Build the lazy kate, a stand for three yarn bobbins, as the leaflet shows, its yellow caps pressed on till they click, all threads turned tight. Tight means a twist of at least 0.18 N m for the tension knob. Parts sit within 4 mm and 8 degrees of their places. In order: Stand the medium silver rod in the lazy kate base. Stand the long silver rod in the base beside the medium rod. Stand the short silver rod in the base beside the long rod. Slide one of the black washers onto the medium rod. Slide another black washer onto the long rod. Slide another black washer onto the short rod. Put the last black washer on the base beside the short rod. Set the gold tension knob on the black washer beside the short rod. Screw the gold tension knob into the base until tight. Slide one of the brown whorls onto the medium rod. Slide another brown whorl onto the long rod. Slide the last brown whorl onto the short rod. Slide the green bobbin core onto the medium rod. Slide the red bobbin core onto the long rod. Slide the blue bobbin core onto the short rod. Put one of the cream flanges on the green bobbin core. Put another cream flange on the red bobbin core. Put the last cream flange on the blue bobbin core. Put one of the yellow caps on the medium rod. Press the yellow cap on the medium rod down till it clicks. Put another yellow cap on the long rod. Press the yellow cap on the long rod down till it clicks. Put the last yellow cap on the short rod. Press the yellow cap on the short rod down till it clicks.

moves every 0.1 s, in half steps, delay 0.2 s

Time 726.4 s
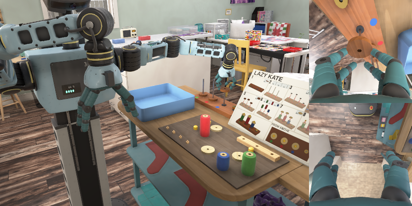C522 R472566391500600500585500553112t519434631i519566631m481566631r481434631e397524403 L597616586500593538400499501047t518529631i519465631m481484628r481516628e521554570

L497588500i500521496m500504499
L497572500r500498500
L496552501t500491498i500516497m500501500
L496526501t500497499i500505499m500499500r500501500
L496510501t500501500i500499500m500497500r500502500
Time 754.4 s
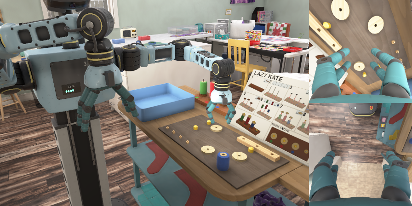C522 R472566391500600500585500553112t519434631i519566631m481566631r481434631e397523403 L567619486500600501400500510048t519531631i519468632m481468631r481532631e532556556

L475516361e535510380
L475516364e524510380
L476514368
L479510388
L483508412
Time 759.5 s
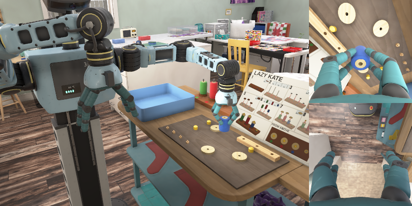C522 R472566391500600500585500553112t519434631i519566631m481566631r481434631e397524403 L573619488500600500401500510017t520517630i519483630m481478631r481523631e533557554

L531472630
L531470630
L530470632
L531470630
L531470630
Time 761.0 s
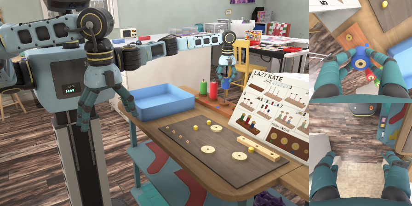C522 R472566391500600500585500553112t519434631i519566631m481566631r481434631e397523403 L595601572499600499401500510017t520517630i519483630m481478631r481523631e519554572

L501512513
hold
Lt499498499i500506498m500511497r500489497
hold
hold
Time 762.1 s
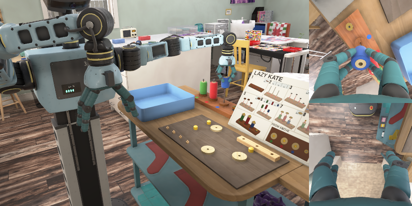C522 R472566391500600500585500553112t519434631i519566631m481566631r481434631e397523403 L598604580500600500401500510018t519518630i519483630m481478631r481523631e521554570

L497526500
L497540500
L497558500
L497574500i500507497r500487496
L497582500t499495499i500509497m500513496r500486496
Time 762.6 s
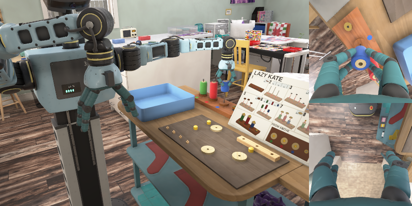C522 R472566391500600500585500553112t519434631i519566631m481566631r481434631e397523403 L597611580500600500401500510018t519518630i519483630m481478631r481523631e521555570

L496572501t499494498i500510496m500515495r500484495
L496552501i500511496m500516495
L496528501t499498499i500505498m500510497r500489497
Lt499507501i500495500m500500499r500499499
Lt499512501i500487501m500493500r500506500
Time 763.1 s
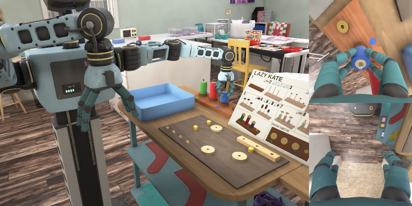C522 R472566391500600500585500553112t519434631i519566631m481566631r481434631e397523403 L597626580500600500401500510017t519517630i519484630m481478631r481523631e522558569

Lt500512501i500486501m500492500r500507500
Li500488501m500493500r500507500
Li500495500m500497500r500503500
Li500499500
hold
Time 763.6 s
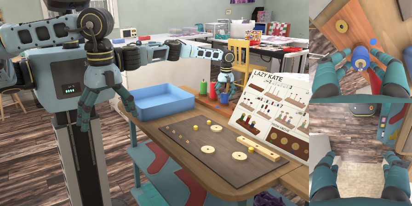C522 R472566391500600500585500553112t519434631i519566631m481566631r481434631e397523403 L597627580500600500401500510044t519530631i519470631m481470631r481530631e522558569

hold
L496474499
L494450492t500504500i500496500m500496500r500504500
L484426470
L473420445
L460442415r500502500
L452474393e463498528
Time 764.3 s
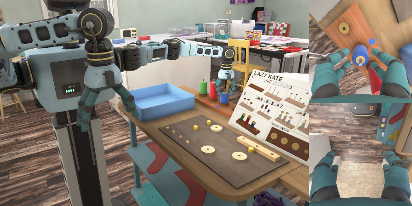C522 R472566391500600500585500553112t519434631i519566631m481566631r481434631e397523403 L597620578500600500401500510050t519533631i519467631m481468631r481533631e520557571

L448504380
L446520376
L445526374
L445528374
L443528376
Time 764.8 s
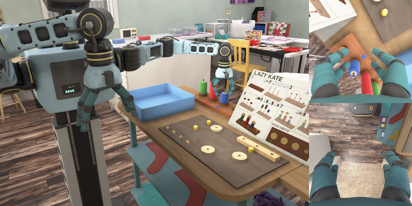C522 R472566391500600500585500553112t519434631i519566631m481566631r481434631e397524403 L588615557501600501401501510052t519534631i519466631m481466631r481534631e513555577

L445530374
L445530374e527508482
L445530374e533510473
L445528374
L446528376
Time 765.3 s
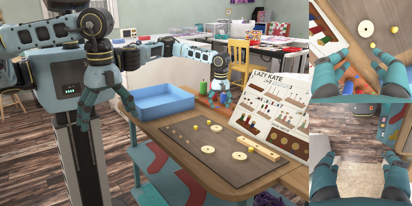C522 R472566391500600500585500553112t519434631i519566631m481566631r481434631e397524403 L577621530501600501401501510052t519534631i519466631m481466631r481534631e516555575

L445528374
L445530377
L445530377
L445528377
L446528378
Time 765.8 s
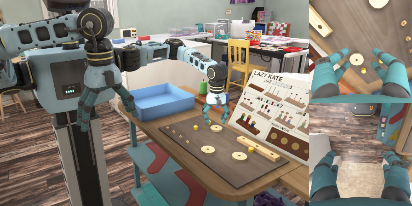C522 R472566391500600500585500553112t519434631i519566631m481566631r481434631e397524403 L566628503500600501401500510052t519534631i519466631m481466631r481534631e525556566

L448526383
L455522401
L466516424
L479508456
L489502480
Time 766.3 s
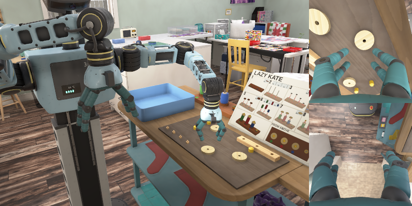C522 R472566391500600500585500553112t519434631i519566631m481566631r481434631e397524403 L555634477500600501401500510052t519534631i519466631m481466631r481534631e536559549

hold
hold
hold
hold
hold
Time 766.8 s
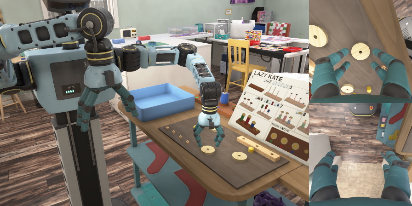C522 R472566391500600500585500553112t519434631i519566631m481566631r481434631e397524403 L553635472500600500401500510052t519534631i519466631m481466631r481534631e538560544

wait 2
L500516500
L500532500
L499544499
L497544500
L497532503e506500486
L497516503
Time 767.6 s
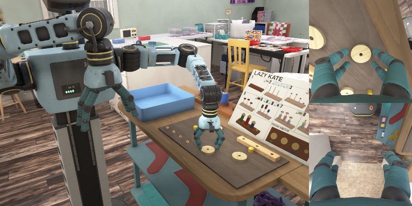C522 R472566391500600500585500553112t519434631i519566631m481566631r481434631e397524403 L553640471500600500401500510052t519534631i519466631m481466631r481534631e538561543

hold
Lt500495500i500505500m500505500r500495500
hold
hold
Lt500495500i500505500m500504500r500495500
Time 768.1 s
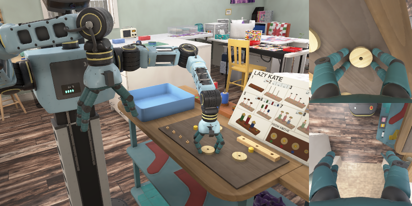C522 R472566391500600500585500553112t519434631i519566631m481566631r481434631e397524403 L553644472500600500401500510052t519534631i519466631m481467631r481534631e539561541

Lm500504500
Lt500499500i500504500m500501500r500495500
Lt500501500i500504500m500499500r500495500
Lt500499500i500501500m500501500r500499500
Lt500496499i500504499m500506499r500495499
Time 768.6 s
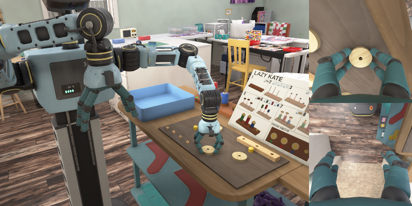C522 R472566391500600500585500553112t519434631i519566631m481566631r481434631e397524403 L553644472500600500401500510041t519529631i519472631m481470631r481530631e539561541

hold
hold
hold
L499478504i500502500
L499454513
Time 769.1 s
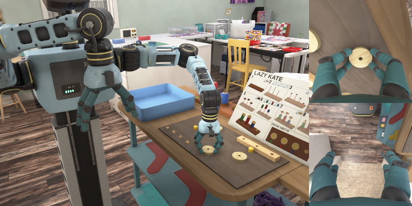C522 R472566391500600500585500553112t519434631i519566631m481566631r481434631e397524403 L553644472500600500401500510038t519528630i519474630m481471630r481528630e539561541

L503434542
L507432578
L511444607
L514458624
L516466632
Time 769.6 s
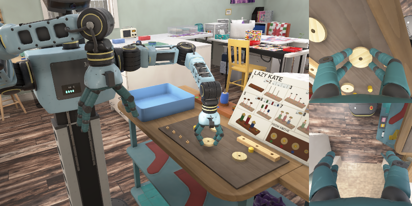C522 R472566391500600500585500553112t519434631i519566631m481566631r481434631e397524403 L554635477500600500401500510037t519528630i519474630m481471630r481528630e536559549

L516470634
L516470634e421492585
L516470634e419492572
L517472636e421494562
L516472637e422496555
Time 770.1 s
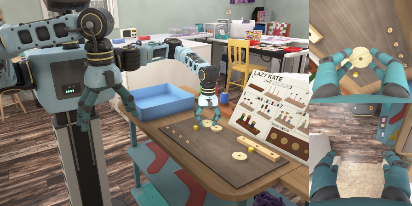C522 R472566391500600500585500553112t519434631i519566631m481566631r481434631e397524403 L558627505500600499401500510037t519528630i519474630m481471630r481528630e521556570

L516472637
L517472636
L516472637
L517470636
L516470637
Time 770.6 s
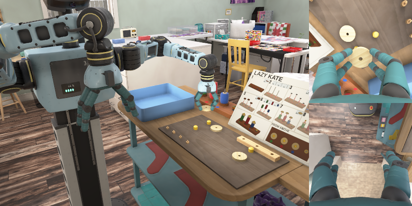C522 R472566391500600500585500553112t519434631i519566631m481566631r481434631e397523403 L562622533500600499401500510037t519528630i519474630m481471630r481528630e504554582

L517470636e462498513
L516470634e472500508
L516470634e480500506
L516470634e489496503
L516470634e497496500
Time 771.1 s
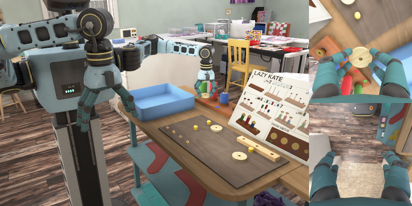C522 R472566391500600500585500553112t519434631i519566631m481566631r481434631e397524403 L566616562500600499401500510037t519528630i519474630m481471630r481528630e494553586

L516470634
L517470636
L517472636
L518472634
L517472633
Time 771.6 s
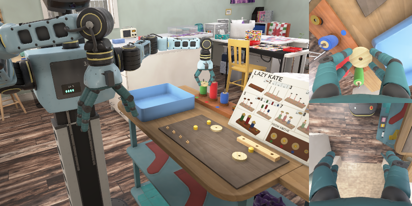C522 R472566391500600500585500553112t519434631i519566631m481566631r481434631e397523403 L570609591500600499401500510037t519528630i519474630m481471630r481528630e494553586

L514476624
L508498596
L506520562
L503524531
hold
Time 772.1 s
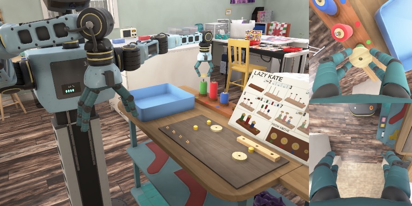C522 R472566391500600500585500553112t519434631i519566631m481566631r481434631e397524403 L574605618500600498401500510037t519528630i519474630m481471630r481528630e508552580

L499502504
L497498503501500499500
hold
hold
hold
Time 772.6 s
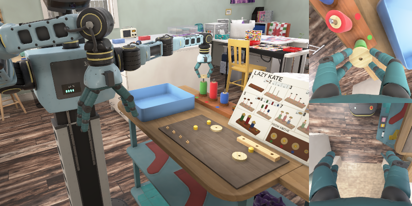C522 R472566391500600500585500553112t519434631i519566631m481566631r481434631e397524403 L575608622500600500401500510037t519528630i519474630m481471630r481528630e513554577

hold
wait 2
L494506497
L494516497
L494522497
L496524499
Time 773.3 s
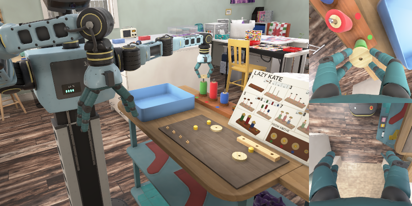C522 R472566391500600500585500553112t519434631i519566631m481566631r481434631e397524403 L575609622500600500401500510037t519528630i519474630m481471630r481528630e513554577

L496526499
L497526500t500498500r500498500
L497518500t500499500i500501500m500502500r500499500
Lt500501500i500499500m500499500r500501500
Lt500503500i500496500m500497500r500503500
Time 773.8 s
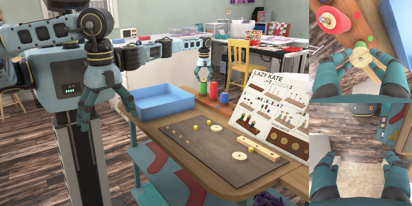C522 R472566391500600500585500553112t519434631i519566631m481566631r481434631e397524403 L575615622500600500401500510037t519528630i519474630m481471630r481528631e512557577

L496498499t500504500i500495500m500496500r500504500
hold
Lt500502500i500496500r500503500
Lt500502500i500496500
hold
Lr500501500
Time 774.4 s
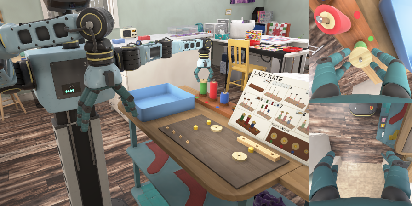C522 R472566391500600500585500553112t519434631i519566631m481566631r481434631e397524403 L575615622500600500401500510047t519532630i519469630m481467631r481532631e512557577

hold
Li500499501
hold
Lt499501501
hold
L497486500
L497464500
L497434492
L494408477
L494410449m500499501r500501501
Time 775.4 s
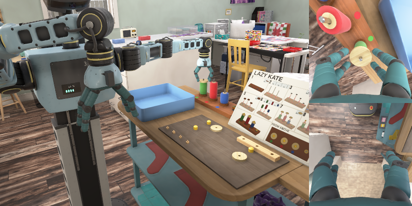C522 R472566391500600500585500553112t519434631i519566631m481566631r481434631e397524403 L575613622500600500401500510053t518534631i519466631m481467631r481533631e512556577

L494436415
L493476388m500499500r500501500
L493512374e448496524
L493534371e463504517
L494544370e479508510
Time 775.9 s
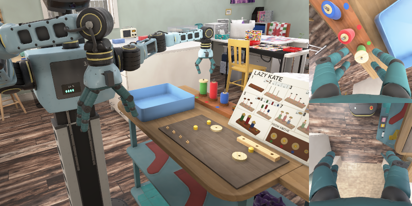C522 R472566391500600500585500553112t519434631i519566631m481566631r481434631e397524403 L575599610501600501401501510053t518534631i519466631m481466631r481534631e503550583

L494544370e489512506
L493546371e501514501
L493544371
L493546371
L494546370
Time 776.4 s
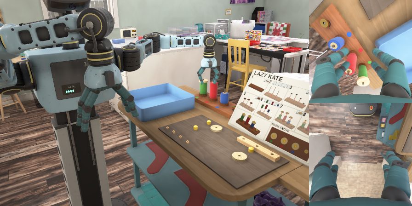C522 R472566391500600500585500553112t519434631i519566631m481566631r481434631e397524403 L574607582501600501401500510053t518534631i519466631m481465631r481534631e497551585

L494546370
L494544370
L493544371499500501500
L494544370e554512472
L493546371e559516466
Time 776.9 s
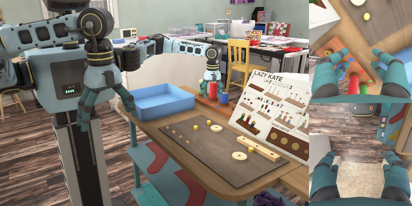C522 R472566391500600500585500553112t519434631i519566631m481566631r481434631e397524403 L574617555500600501400500510053t518534631i519466631m481465631r481534631e503552583

L494546373
L493546377
L493548397
L494552429
L497544463
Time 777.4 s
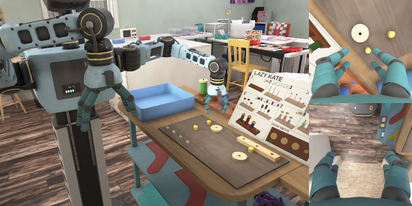C522 R472566391500600500585500553112t519434631i519566631m481566631r481434631e397524403 L573627527500600501400499510053t518534631i519466631m481465631r481534631e516555575

L497526486
hold
hold
hold
hold
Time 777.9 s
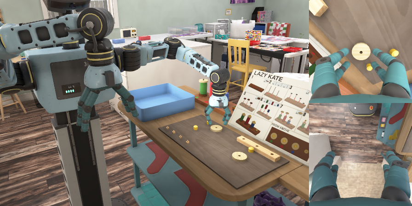C522 R472566391500600500585500553112t519434631i519566631m481566631r481434631e397524403 L573635518500600501400500510053t518534631i519466631m481465631r481535631e522556569

hold
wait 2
L496516501
L496532501
L496546501
L496544501
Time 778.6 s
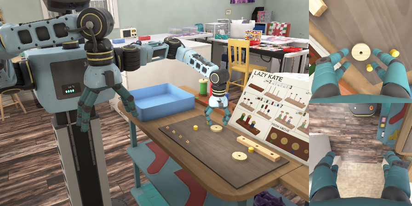C522 R472566391500600500585500553112t519434631i519566631m481566631r481434631e397524403 L572637518500600500400500510053t518534631i519466631m481465631r481535631e522556569

L496530501
hold
hold
L499504501t500495500i500505500m500505500r500495500
hold
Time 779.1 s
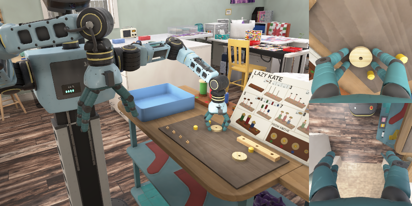C522 R472566391500600500585500553112t519434631i519566631m481566631r481434631e397524403 L572644518500600500400500510052t518534631i519465631m481465631r481535631e524556568

Lt500495500m500505500r500495500
Lt500495500i500505500m500505500r500495500
Lt500495500i500505500m500505500r500495500
Lt500495500
Lt500495500i500505500
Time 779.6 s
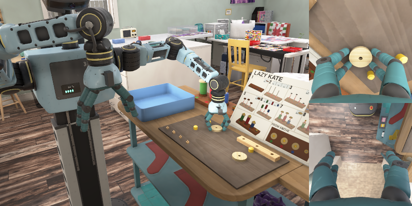C522 R472566391500600500585500553112t519434631i519566631m481566631r481434631e397524403 L572644518500600500400500510047t518531631i519467631m481471631r481529631e524556567

Li500505500m500501500r500500501
Li500506500m500501500
Lt500499500m500501500
Lt500497499i500504499m500504499r500496499
L497504500t500495499i500506499m500507499r500493499
Lm500506499
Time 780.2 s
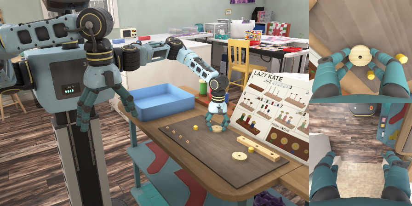C522 R472566391500600500585500553112t519434631i519566631m481566631r481434631e397524403 L572644518500600500400500510042t518529632i519470632m481473631r481527632e524556567

Li500506499r500494499
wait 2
L499482507
L500460517
L506440545e466496534
L508434576e456498541
L511436602
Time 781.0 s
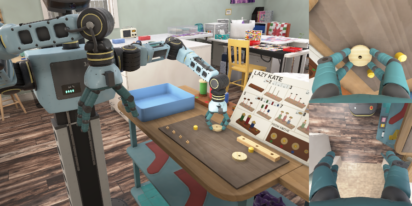C522 R472566391500600500585500553112t519434631i519566631m481566631r481434631e397524403 L573641519500600500401500510041t518527631i519471631m481473631r481525631e523556569

L514440613
L517442619
L517442619
L517442619
L516442620
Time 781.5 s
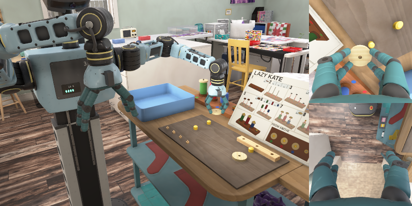C522 R472566391500600500585500553112t519434631i519566631m481566631r481434631e397523403 L576628539500600500401500510041t518527631i519471631m481473631r481525631e512554578

L516442620
L516442620e487498507
L517444619
L517444619501500499500
L516444617
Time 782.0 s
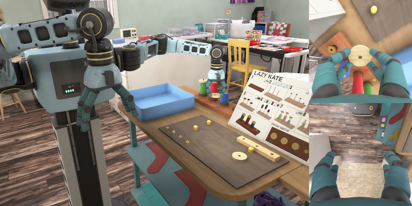C522 R472566391500600500585500553112t519434631i519566631m481566631r481434631e397523403 L580616565500600500401500510041t518527631i519471631m481473631r481525631e505552581

L516442617
L516444617
L514450610
L510478586
L507506558
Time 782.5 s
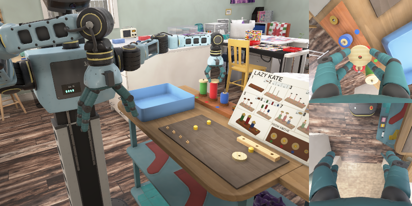C522 R472566391500600500585500553112t519434631i519566631m481566631r481434631e397524403 L584604590500600499401500510041t518527631i519471631m481473631r481525631e508551580

L503516531
hold
hold
hold
hold
